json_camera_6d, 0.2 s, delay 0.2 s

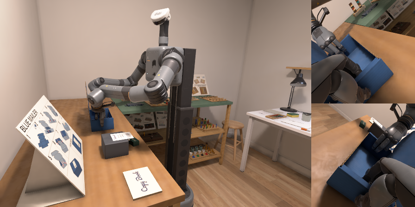R -418 74 1274, -3 97 26, 36 25 -90, 8, tips 16 30 123, 24 54 123, 6 55 122, -14 44 56. L -333 127 1076, -3 97 25, 22 25 -94, 7, tips 19 -38 122, 25 -63 124, 6 -60 122, -14 -43 56. Base. Camera 452, 4 -97 -25
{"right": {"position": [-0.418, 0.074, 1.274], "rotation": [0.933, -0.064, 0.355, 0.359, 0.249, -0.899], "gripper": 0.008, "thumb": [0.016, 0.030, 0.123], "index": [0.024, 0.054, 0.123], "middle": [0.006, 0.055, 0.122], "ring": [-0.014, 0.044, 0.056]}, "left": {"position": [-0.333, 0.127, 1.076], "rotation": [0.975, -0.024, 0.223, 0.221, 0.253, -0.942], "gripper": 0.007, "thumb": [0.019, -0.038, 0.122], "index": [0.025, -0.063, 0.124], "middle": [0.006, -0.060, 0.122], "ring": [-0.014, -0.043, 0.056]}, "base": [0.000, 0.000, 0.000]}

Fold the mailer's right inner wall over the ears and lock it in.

{"right": {"position": [-0.386, 0.077, 1.267], "rotation": [0.960, -0.047, 0.276, 0.278, 0.250, -0.927], "gripper": 0.000, "thumb": [0.019, 0.053, 0.116], "index": [0.024, 0.048, 0.121], "middle": [0.006, 0.052, 0.120], "ring": [-0.014, 0.043, 0.057]}, "left": {"position": [-0.315, 0.133, 1.065], "rotation": [0.990, -0.012, 0.144, 0.142, 0.256, -0.956], "gripper": 0.000, "thumb": [0.021, -0.060, 0.112], "index": [0.024, -0.050, 0.120], "middle": [0.006, -0.052, 0.119], "ring": [-0.014, -0.043, 0.056]}, "base": [0.000, 0.000, 0.000]}
